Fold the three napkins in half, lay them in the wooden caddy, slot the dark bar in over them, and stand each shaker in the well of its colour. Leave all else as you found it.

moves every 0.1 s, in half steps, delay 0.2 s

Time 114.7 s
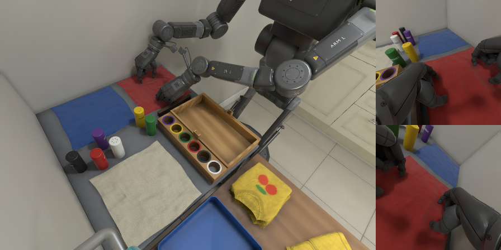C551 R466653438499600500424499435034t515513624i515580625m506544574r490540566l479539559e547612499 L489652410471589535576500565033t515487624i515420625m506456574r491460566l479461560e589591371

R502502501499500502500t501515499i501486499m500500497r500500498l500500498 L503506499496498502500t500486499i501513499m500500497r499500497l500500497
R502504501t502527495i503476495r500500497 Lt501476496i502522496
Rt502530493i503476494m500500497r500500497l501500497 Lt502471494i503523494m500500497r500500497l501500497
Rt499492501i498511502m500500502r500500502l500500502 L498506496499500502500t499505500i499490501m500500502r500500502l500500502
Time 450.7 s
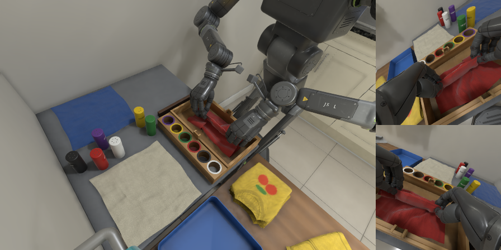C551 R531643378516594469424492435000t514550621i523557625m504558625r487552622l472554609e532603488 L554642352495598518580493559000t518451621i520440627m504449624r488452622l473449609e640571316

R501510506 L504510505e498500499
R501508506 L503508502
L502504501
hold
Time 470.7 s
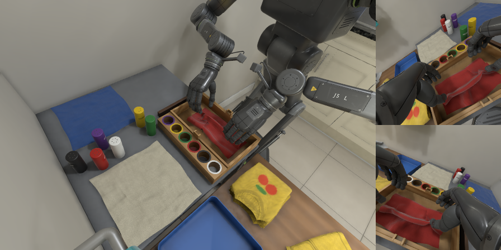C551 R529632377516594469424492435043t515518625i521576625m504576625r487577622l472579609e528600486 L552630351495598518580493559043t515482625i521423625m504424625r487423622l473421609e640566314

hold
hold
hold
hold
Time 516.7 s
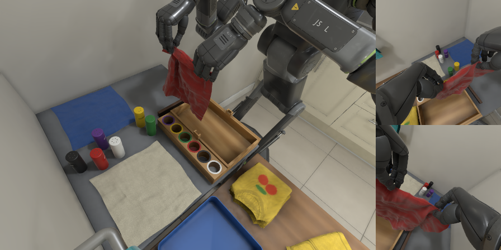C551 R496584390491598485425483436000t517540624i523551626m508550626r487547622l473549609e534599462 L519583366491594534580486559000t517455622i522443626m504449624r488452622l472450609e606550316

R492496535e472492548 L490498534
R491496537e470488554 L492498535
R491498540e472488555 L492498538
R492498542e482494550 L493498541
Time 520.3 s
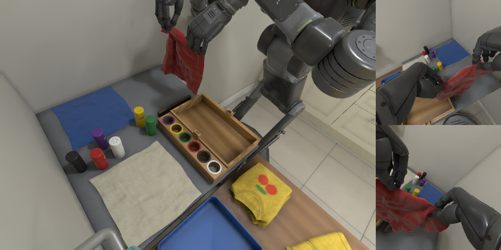C551 R492583422491598485425483436000t517540624i523551626m508550626r487547622l473549609e528599495 L515583397491594534580486559000t517455622i522443626m504449624r488452622l472450609e583551331

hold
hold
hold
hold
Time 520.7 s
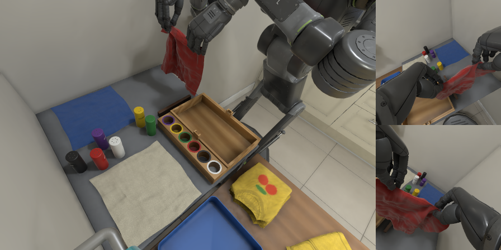C551 R492583422491598485425483436000t517540624i523551626m508550626r487547622l473549609e528599495 L515583397491594534580486559000t517455622i522443626m504449624r488452622l472450609e583551331

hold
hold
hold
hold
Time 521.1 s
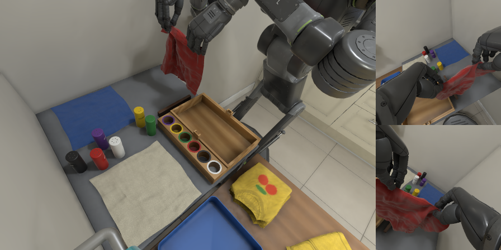C551 R492583422491598485425483436000t517540624i523551626m508550626r487547622l473549609e528599495 L515583397491594534580486559000t517455622i522443626m504449624r488452622l472450609e583551331

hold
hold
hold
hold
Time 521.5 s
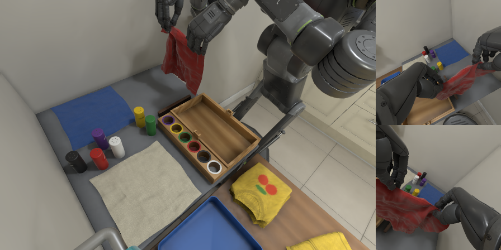C551 R492583422491598485425483436000t517540624i523551626m508550626r487547622l473549609e528599495 L515583397491594534580486559000t517455622i522443626m504449624r488452622l472450609e583551331

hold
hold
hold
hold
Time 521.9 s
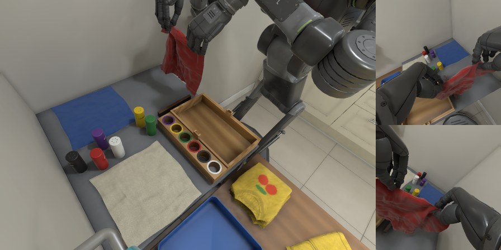C551 R492583422491598485425483436000t517540624i523551626m508550626r487547622l473549609e528599495 L515583397491594534580486559000t517455622i522443626m504449624r488452622l472450609e583551331

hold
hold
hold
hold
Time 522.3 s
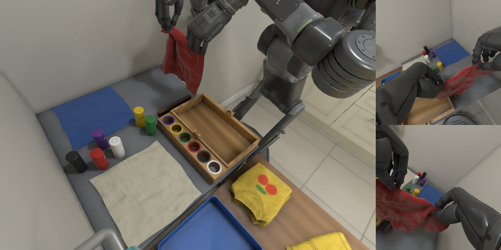C551 R492583422491598485425483436000t517540624i523551626m508550626r487547622l473549609e528599495 L515583397491594534580486559000t517455622i522443626m504449624r488452622l472450609e583551331

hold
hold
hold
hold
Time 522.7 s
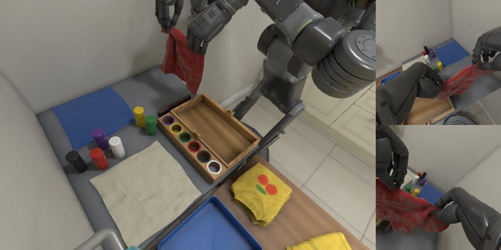C551 R492583422491598485425483436000t517540624i523551626m508550626r487547622l473549609e528599495 L515583397491594534580486559000t517455622i522443626m504449624r488452622l472450609e583551331

B499503496
B497513482
R503498499499500502500 B494525463
B492535449
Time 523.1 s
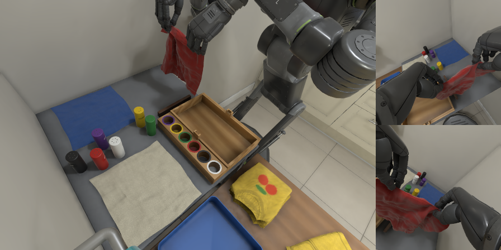C551 R492584423491598485425483437000t517540624i523551626m508550626r487547622l473549609e528599495 L515584397492594534580486558000t517455622i522443626m504449624r488452622l472450609e583551331

B491539444
B491537447
B493529457
B496516475
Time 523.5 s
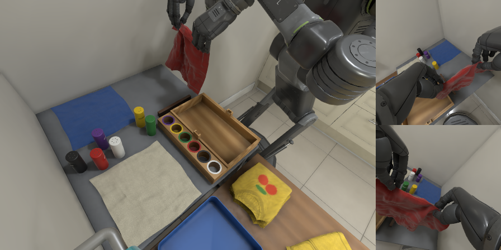C551 R503583429488598486416482449000t517540624i523551626m508550626r487547622l473549609e546599495 L521583400497594535588486545000t517455622i522443626m504449624r488452622l472450609e578551325

hold
hold
hold
hold
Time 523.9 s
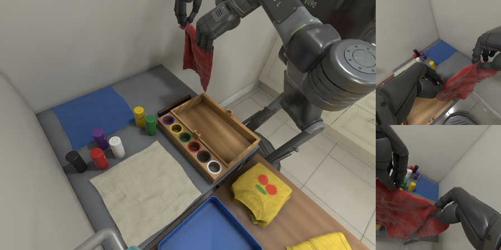C551 R506583431487598487413482454000t517540624i523551626m508550626r487547622l473549609e558599495 L523583402499594535591486539000t517455622i522443626m504449624r488452622l472450609e574551323

hold
hold
hold
hold
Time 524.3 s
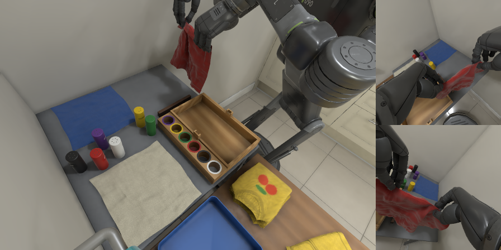C551 R505583432487598487413482454000t517540624i523551626m508550626r487547622l473549609e557599495 L522583402499594535591486540000t517455622i522443626m504449624r488452622l472450609e574551323

hold
R502498501
hold
hold
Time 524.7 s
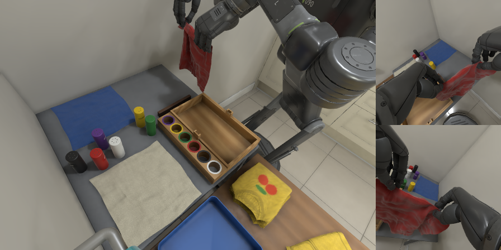C551 R505584432487598487413482454000t517540624i523551626m508550626r487547622l473549609e557599495 L522583402499594535591486540000t517455622i522443626m504449624r488452622l472450609e574551323

hold
hold
hold
hold
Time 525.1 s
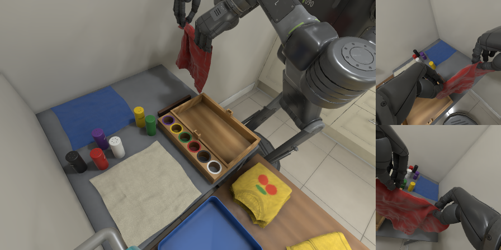C551 R506583432487598487413482454000t517540624i523551626m508550626r487547622l473549609e557599495 L522583402499594535591486539000t517455622i522443626m504449624r488452622l472450609e574551323

hold
hold
hold
hold
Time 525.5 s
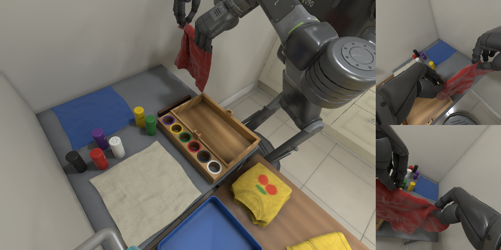C551 R505583432487598487413482454000t517540624i523551626m508550626r487547622l473549609e557599495 L522583402499594535591486539000t517455622i522443626m504449624r488452622l472450609e574551323

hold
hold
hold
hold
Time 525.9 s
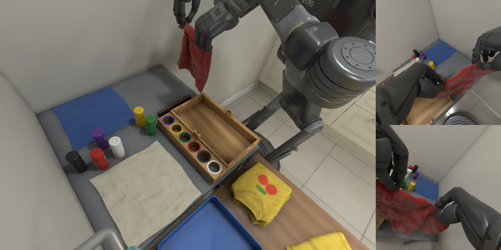C551 R505583432487598487413482454000t517540624i523551626m508550626r487547622l473549609e557599495 L522583402499594535591486539000t517455622i522443626m504449624r488452622l472450609e574551323

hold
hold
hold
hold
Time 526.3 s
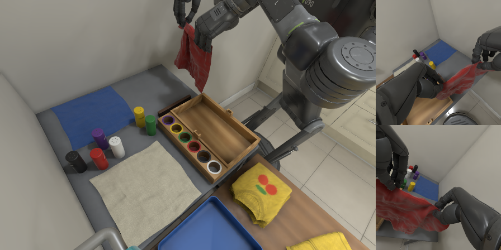C551 R505583432487598487413482454000t517540624i523551626m508550626r487547622l473549609e557599495 L522583402499594535591486540000t517455622i522443626m504449624r488452622l472450609e574551323

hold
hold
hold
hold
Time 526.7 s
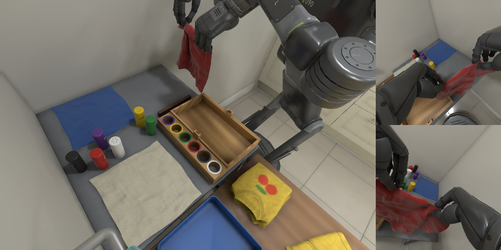C551 R505583432487598487413482454000t517540624i523551626m508550626r487547622l473549609e557599495 L522583402499594535591486540000t517455622i522443626m504449624r488452622l472450609e574551323

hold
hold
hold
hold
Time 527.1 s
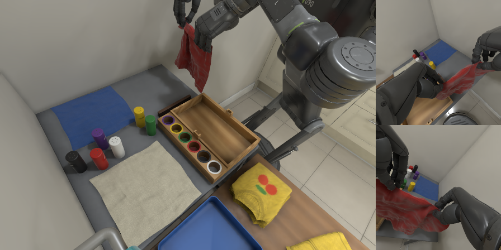C551 R505583432487598487413482454000t517540624i523551626m508550626r487547622l473549609e557599495 L522583402499594535591486540000t517455622i522443626m504449624r488452622l472450609e574551323

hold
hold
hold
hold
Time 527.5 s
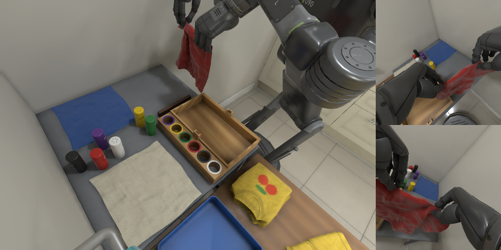C551 R505583432487598487413482454000t517540624i523551626m508550626r487547622l473549609e557599495 L522583402499594535591486540000t517455622i522443626m504449624r488452622l472450609e574551323

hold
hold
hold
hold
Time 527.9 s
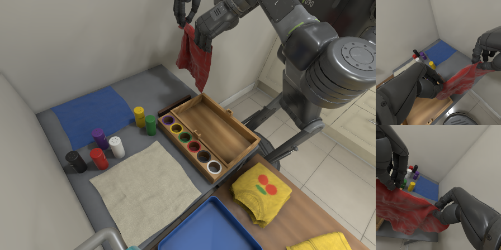C551 R505583432487598487413482454000t517540624i523551626m508550626r487547622l473549609e557599495 L522583402499594535591486539000t517455622i522443626m504449624r488452622l472450609e574551323

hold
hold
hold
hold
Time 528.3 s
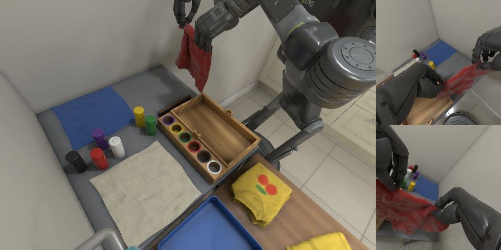C551 R505583432487598487413482454000t517540624i523551626m508550626r487547622l473549609e557599495 L522583402499594535591486540000t517455622i522443626m504449624r488452622l472450609e574551323

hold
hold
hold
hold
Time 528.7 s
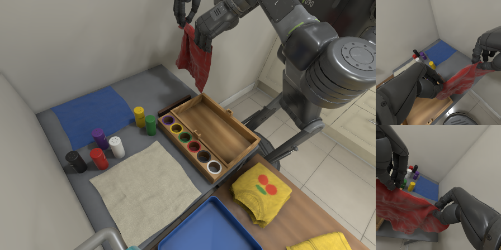C551 R505583432487598487413482454000t517540624i523551626m508550626r487547622l473549609e557599495 L522583402499594535591486540000t517455622i522443626m504449624r488452622l472450609e574551323

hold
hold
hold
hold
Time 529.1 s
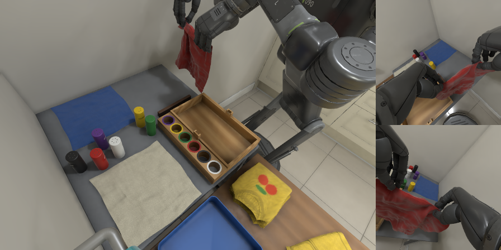C551 R505583432487598487413482454000t517540624i523551626m508550626r487547622l473549609e557599495 L522583402499594535591486540000t517455622i522443626m504449624r488452622l472450609e574551323

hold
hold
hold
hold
